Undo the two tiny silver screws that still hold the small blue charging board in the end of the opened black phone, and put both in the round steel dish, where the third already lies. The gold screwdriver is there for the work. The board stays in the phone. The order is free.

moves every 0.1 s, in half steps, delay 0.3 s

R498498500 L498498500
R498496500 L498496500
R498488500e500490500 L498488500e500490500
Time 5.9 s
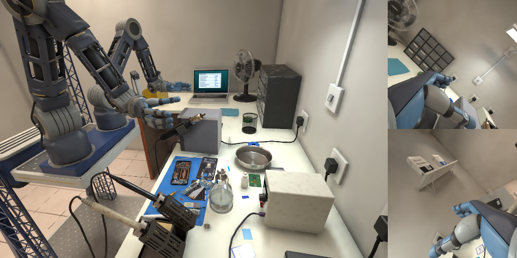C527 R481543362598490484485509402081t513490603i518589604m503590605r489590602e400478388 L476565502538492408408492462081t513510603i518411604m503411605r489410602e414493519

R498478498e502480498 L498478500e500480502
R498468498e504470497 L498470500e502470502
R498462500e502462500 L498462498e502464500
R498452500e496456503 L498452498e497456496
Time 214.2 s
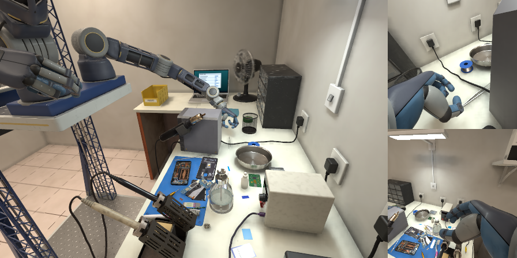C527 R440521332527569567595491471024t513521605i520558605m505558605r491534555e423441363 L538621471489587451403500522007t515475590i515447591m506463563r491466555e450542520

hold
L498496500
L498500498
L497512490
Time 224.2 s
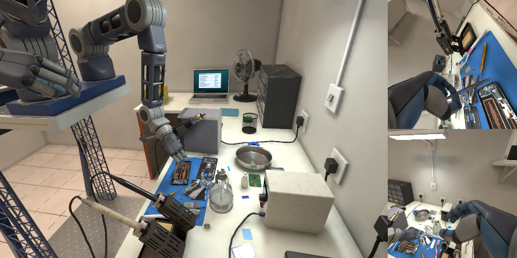C527 R440521331527569567595491471024t513521605i520558605m505558605r491534555e423441363 L478609391538592506463509593000t515469591i516456592m506463558r491466552e460487420

L503502508
L509508517r500500501
L511512519
L509510507
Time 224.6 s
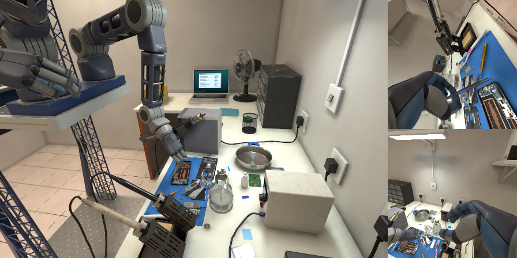C527 R440521331527569567595491471024t513521605i520558605m505558605r491534555e423441363 L478609391538592506463509593000t515469591i516456592m505463559r491466552e460487420

L506508499
L502506498
L500504498
hold
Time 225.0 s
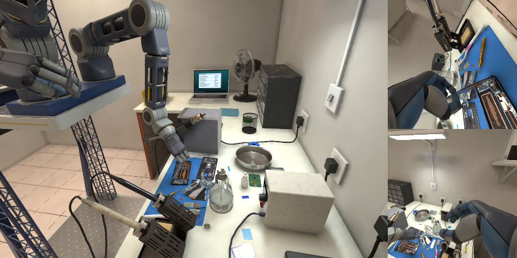C527 R440521331527569567595491471024t513521605i520558605m505558605r491534555e423441363 L481612393538592506463509593000t515469591i516456592m505463559r491466553e462490422

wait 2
L500498502
L501500504
L501502504
L500502500
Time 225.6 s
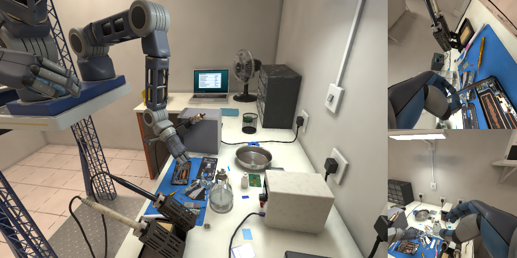C527 R440521331527569567595491471024t513521605i520558605m505558605r491534555e423441363 L481613393538592506463509593000t515469591i516456592m505463559r491466553e462491422

L502500500
L500500500
hold
L498500500
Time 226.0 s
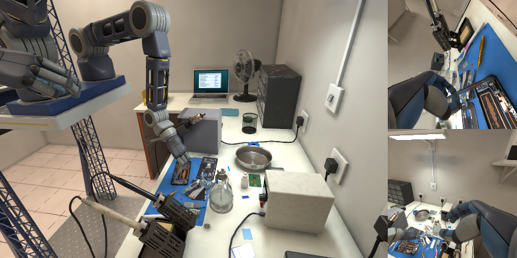C527 R440521331527569567595491471024t513521605i520558605m505558605r491534555e423441363 L482613393538592506463509593000t515469591i516456592m505463559r491466553e462491422

hold
hold
hold
Lt501497498i501503498r500500499
Lt501496498i501504498m500500498r500500498
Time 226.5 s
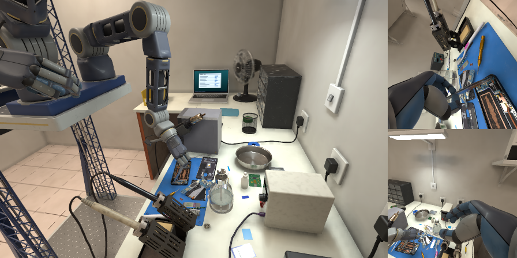C527 R440521331527569567595491471024t513521605i520558605m505558605r491534555e423441363 L482614393538592506463509593000t515469591i516456592m505463559r491466553e462492422

Lm500500497
Lr500500498
Lm500500498r500499498
hold
Lm500500499r500499498
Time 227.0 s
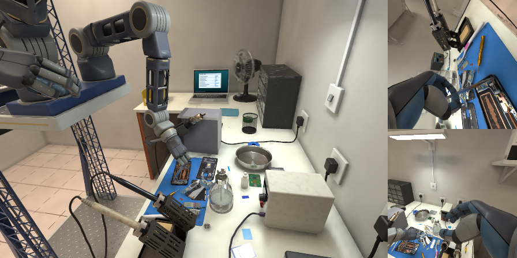C527 R440521331527569567595491471024t513521605i520558605m505558605r491534555e423441363 L482614393538592506463509593000t515468590i516457592m505463556r491465550e462492422

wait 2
L498496500t500498499
L498494500i500502499m500500501r500501501
L496492503
L495494505r500501502
L497496505
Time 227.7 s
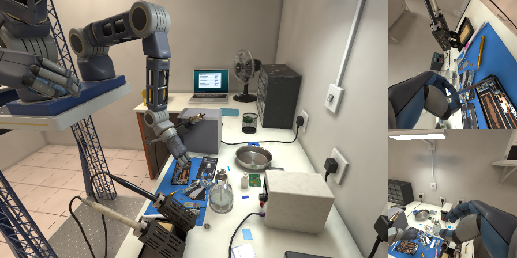C527 R440521331527569567595491471024t513521605i520558605m505558605r491534555e423441363 L482613393538592506463509593000t515468590i516457592m505463556r491465549e462491422

Lm500500501
hold
Lt500499500i500502499m500500502r500500501
hold
Lr500500501
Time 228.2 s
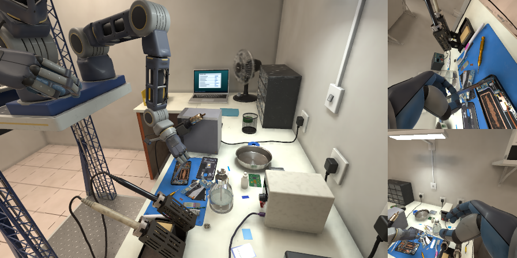C527 R440521331527569567595491471024t513521605i520558605m505558605r491534555e423441363 L481613394538592506463509593000t515468590i516457592m505463557r491466551e462491422

Lm500500501r500500501
Lt501499499
Li500501499m500500501r500500501
L498498500
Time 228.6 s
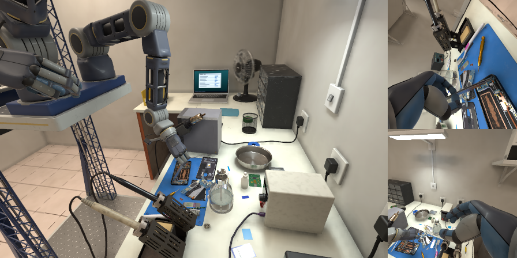C527 R440521331527569567595491471024t513521605i520558605m505558605r491534555e423441363 L482613394538592506463509593000t514469591i516456592m505463558r491466552e462491422

L498498498m500500501
Lt500499500
L498496498
hold
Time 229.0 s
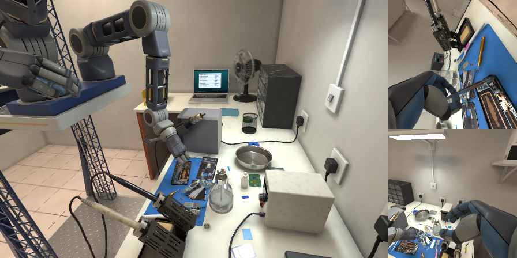C527 R440521331527569567595491471024t513521605i520558605m505558605r491534555e423441363 L481613394538592506463509593000t515469590i516456592m505464559r491466552e462491422

Lr500500501
Lm500500501
hold
hold
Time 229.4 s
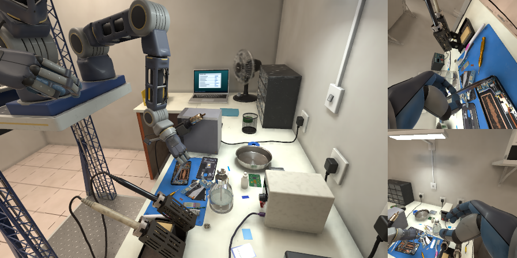C527 R440521331527569567595491471024t513521605i520558605m505558605r491534555e423441363 L481612393538592506463509593000t515469591i516456592m505464559r491466553e462490422

L496498503502494500500
L495496507502486498500
L493494509502478498500
L494494511502472498500
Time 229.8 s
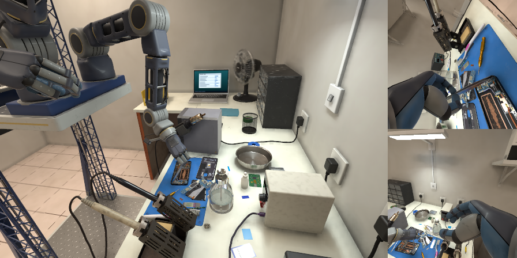C527 R440521331527569567595491471024t513521605i520558605m505558605r491534555e423441363 L481613393538592506463509592000t515469591i516456592m505464560r491466553e462490421

L492496511502468500500
L490498512504466497500
L488500512504466497500
L487500510504470497500
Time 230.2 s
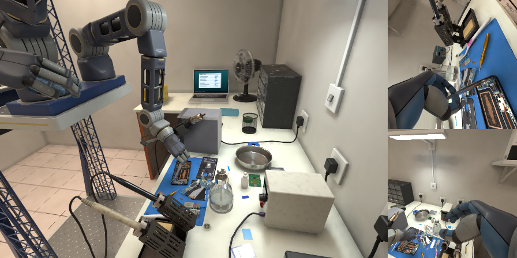C527 R440521331527569567595491471024t513521605i520558605m505558605r491534555e423441363 L480612395538592513450508586000t515469591i516456592m505464560r491466553e460490419

L491500507502476498500
L493500505502484500500
L497500505502492500500
hold
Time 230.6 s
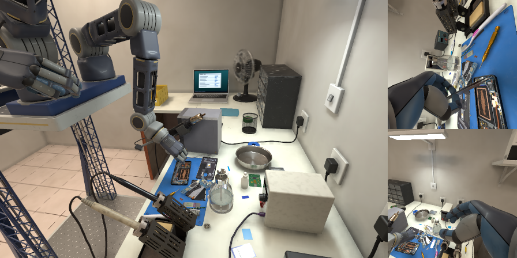C527 R440521331527569567595491471024t513521605i520558605m505558605r491534555e423441363 L478612397534591524430507571000t515469591i516456592m505464560r491466553e456490413

hold
hold
hold
L498500502
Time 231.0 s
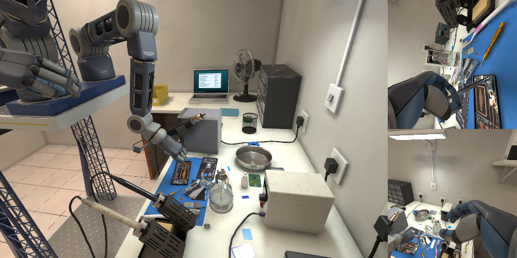C527 R440521331527569567595491471024t513521605i520558605m505558605r491534555e423441363 L477612398533590528425507566000t515469591i516456592m505464560r491466553e455491412

L500500502
L500500502
L500500500
L500502500
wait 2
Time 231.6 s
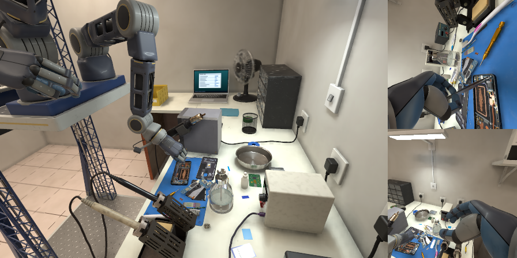C527 R440521331527569567595491471024t513521605i520558605m505558605r491534555e423441363 L478613398533590528425507566000t515469591i516456592m505464560r491466553e455491412

hold
hold
hold
hold
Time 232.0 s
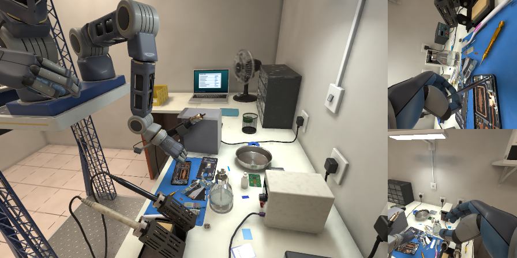C527 R440521331527569567595491471024t513521605i520558605m505558605r491534555e423441363 L478613398533590528425507566000t515469591i516456592m505464560r491466553e455492412

Lt500497499i500503499m500499500r500500499
Lm500499499
Lm500499498r500500498
Li501503498m500500498
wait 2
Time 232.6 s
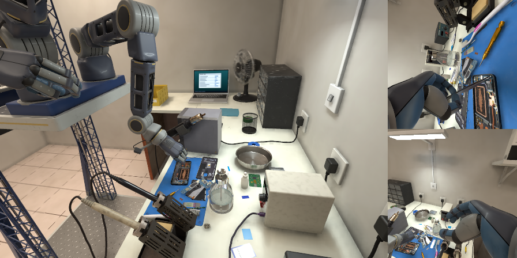C527 R440521331527569567595491471024t513521605i520558605m505558605r491534555e423441363 L478613398533590528425507566000t515469590i516456592m505463559r491466553e455492412

hold
hold
hold
hold
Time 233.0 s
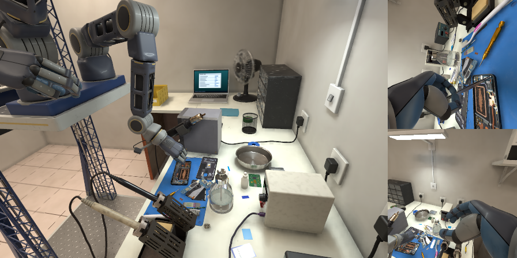C527 R440521331527569567595491471024t513521605i520558605m505558605r491534555e423441363 L478613398533590528425507566000t515469590i516457592m505463558r491466551e455492412

hold
hold
hold
L498496502
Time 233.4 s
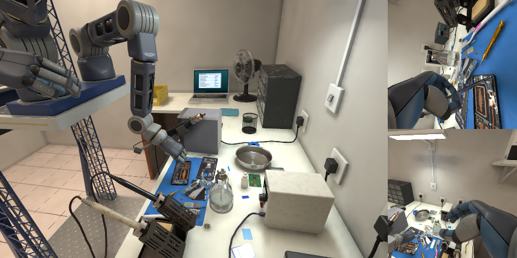C527 R440521331527569567595491471024t513521605i520558605m505558605r491534555e423441363 L478613398533590528425507566000t515469590i516457592m505463558r491466551e455492412

hold
L500494500
L500492500
L498490500
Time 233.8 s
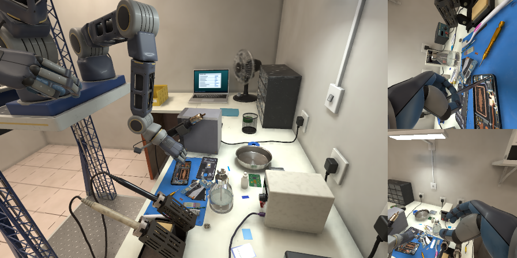C527 R440521331527569567595491471024t513521605i520558605m505558605r491534555e423441363 L478613398533590528425507566000t515469590i516457592m505463558r491466551e455491412

L498490502
L498488502
L498484502
L498482500
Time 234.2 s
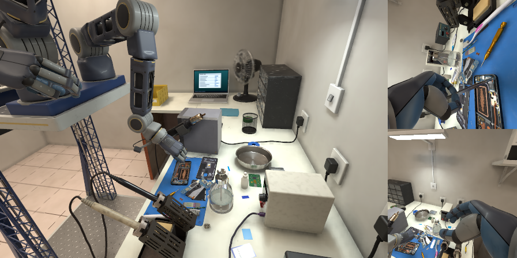C527 R440521331527569567595491471024t513521605i520558605m505558605r491534555e423441363 L478612398533590528425507566000t515469590i516457592m505463558r491466551e455490412

L498488500
hold
hold
hold
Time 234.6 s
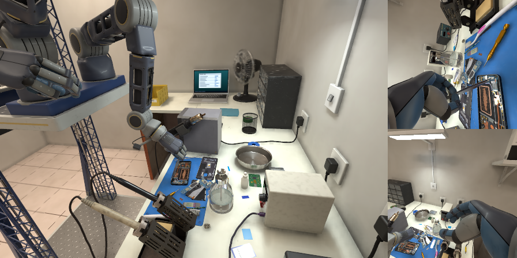C527 R440521331527569567595491471024t513521605i520558605m505558605r491534555e423441363 L478609398533590528425507566000t515469590i516457592m505463558r491466551e455487412

hold
L498486500
L500472502500498500500
L506458501t501497499i500502499e498460512
L514448502500498500500e499450520
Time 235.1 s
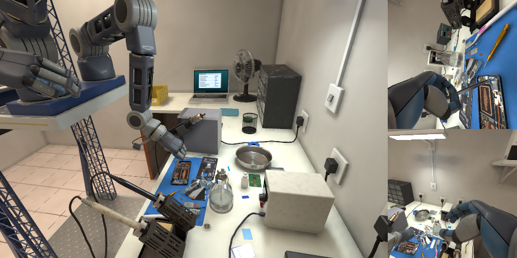C527 R440521331527569567595491471024t513521605i520558605m505558605r491534555e423441363 L478608398533590528425507566000t515469590i516457592m505463558r491466551e454486412

L531440502500494500500
L549438501500490498500
L567444502502488498500
L579456503502486498500
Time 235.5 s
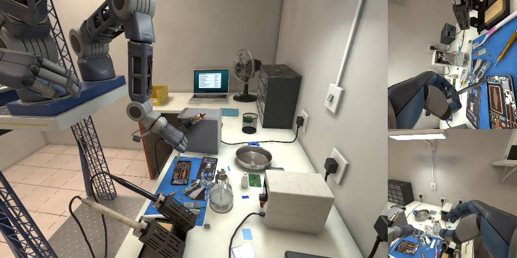C527 R440521331527569567595491471024t513521605i520558605m505558605r491534555e423441363 L482597398532590529423507564000t515468590i516456592m505463558r491466551e454476416

L587468504502484498500
L592478505502482498500
L592484509502482498500e511510508
L591486515502482498500e515518508
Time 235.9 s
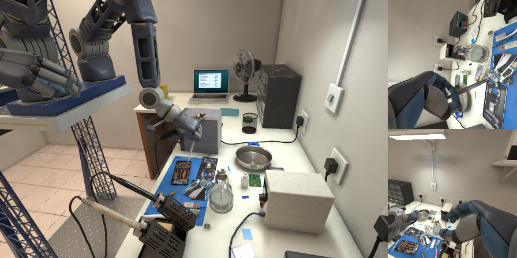C527 R440521331527569567595491471024t513521605i520558605m505558605r491534555e423441363 L498588399530590533417507556000t515468590i516456592m505463558r491466551e453469419

L590488521502482498500e515524504
L589492526504480497500e514530500
L587496532504478497500
L584498538501478496500
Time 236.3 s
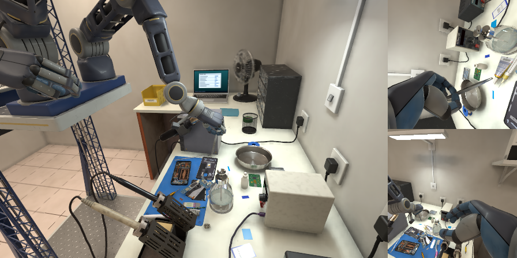C527 R440521331527569567595491471024t513521605i520558605m505558605r491534555e423441363 L516585401527589537411508545000t515468590i516456592m505463558r491466551e455471420

L581502545501478496500
L580510549503478495500
L574524548504480497500
L567536545502482498500
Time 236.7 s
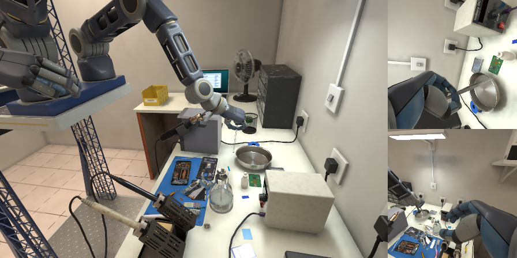C527 R440521331527569567595491471024t513521605i520558605m505558605r491534555e423441363 L535585409522587543405509530000t515468590i516456592m505463558r491466551e458478421

L551548533502486498500
L534556523502490498500
L518552514500494498500
L509544509
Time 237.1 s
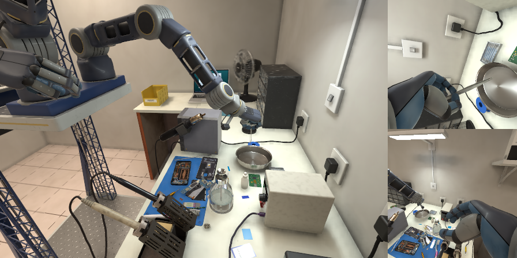C527 R440521331527569567595491471024t513521605i520558605m505558605r491534555e423441363 L552593419516586548402509515000t515468590i516456592m505463558r491466551e466497428

L503534504500500498500
L498526502
L498512500
hold
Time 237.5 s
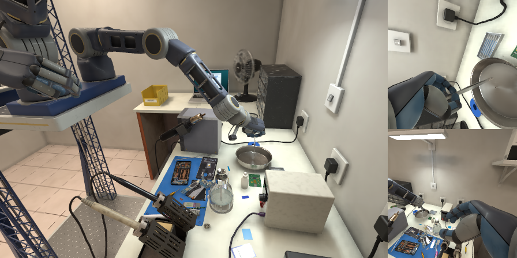C527 R440521331527569567595491471024t513521605i520558605m505558605r491534555e423441363 L555603421515586549401510512000t515468590i516456592m505463558r491466551e467508430

hold
hold
L498504502
L498510502
L498510502
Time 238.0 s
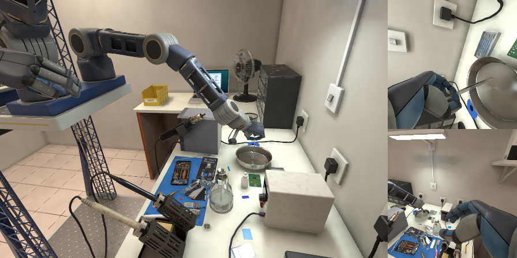C527 R440521331527569567595491471024t513521605i520558605m505558605r491534555e423441363 L555606421515586549401510512000t515468590i516456592m505463558r491466551e467512430

L498506500
L498504500
L498504500
hold
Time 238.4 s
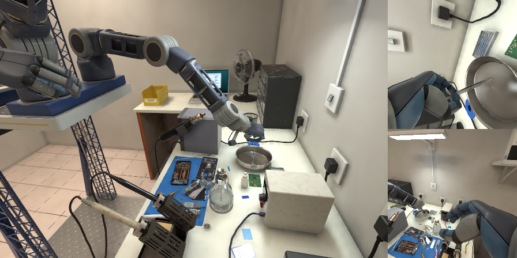C527 R440521331527569567595491471024t513521605i520558605m505558605r491534555e423441363 L555607421515586549401510512000t515468590i516456592m505463558r491466551e467514430

L498500502
hold
hold
hold
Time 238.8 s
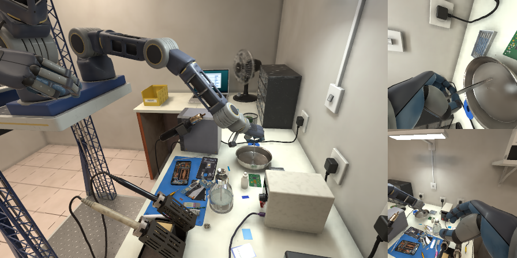C527 R440521331527569567595491471024t513521605i520558605m505558605r491534555e423441363 L555609421515586549401510512000t515468590i516456592m505463558r491466551e467516430

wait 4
Lt501498499
hold
Li500502499m500500501
Lt500499499
Lr500500501
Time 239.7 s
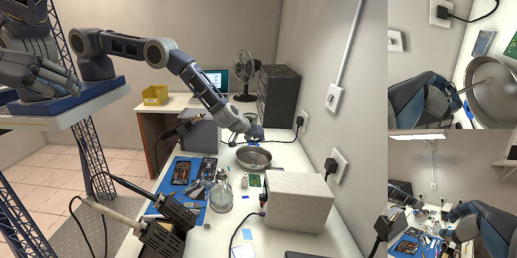C527 R440521331527569567595491471024t513521605i520558605m505558605r491534555e423441363 L555609421515586549401510512000t515468590i516456592m505463558r491466551e467516430

Lm500500501
Li500501499
hold
Lm500500501
